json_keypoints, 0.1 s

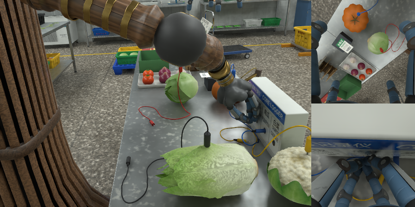R 764 45 73, 53 5 -85, -53 -76 -38, 0, tips 0 -7 179, 14 0 181, 0 9 180, -13 0 181. L 665 385 456, 0 0 -100, 0 -100 0, 195, tips 0 110 179, 110 0 179, 0 -110 179, -110 0 179. Camera 478 -913 571, -7 91 -41, 100 5 -5
{"right": {"points": [700.6, 39.3, 174.0, 769.8, 52.5, 76.4, 759.2, 37.3, 68.9], "thumb": [0.0, -7.4, 179.1], "index": [13.6, -0.2, 180.6], "middle": [0.1, 9.5, 179.8], "ring": [-13.4, 0.0, 181.1]}, "left": {"points": [665.3, 385.3, 576.1, 665.1, 277.4, 456.3, 665.0, 492.8, 455.9], "thumb": [0.0, 109.7, 178.8], "index": [109.8, 0.0, 178.8], "middle": [0.0, -109.7, 178.9], "ring": [-109.8, 0.0, 178.8]}}

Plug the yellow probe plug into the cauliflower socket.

{"right": {"points": [690.8, 38.3, 174.1, 761.2, 52.4, 77.1, 748.2, 34.1, 68.1], "thumb": [0.0, -16.4, 179.1], "index": [17.6, 1.8, 178.6], "middle": [0.1, 14.5, 178.8], "ring": [-17.4, 2.0, 179.1]}, "left": {"points": [665.4, 385.3, 576.2, 665.0, 277.4, 456.4, 665.0, 492.8, 455.9]}}
